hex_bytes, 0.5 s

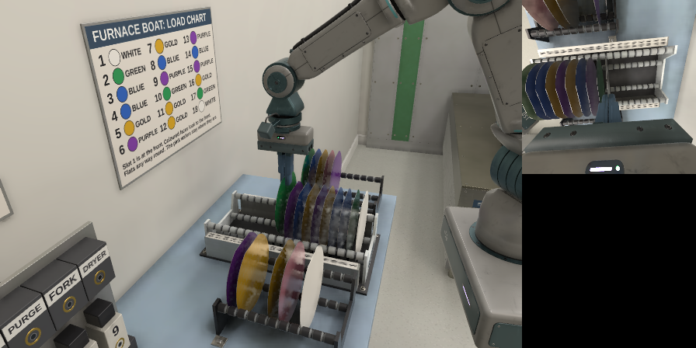R 37 390 762, 0 100 0, -92 0 38, 0. Base. Camera 572, -2 44 90, 100 5 0

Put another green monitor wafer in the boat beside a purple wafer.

7FD80184D800800800FFF800800800
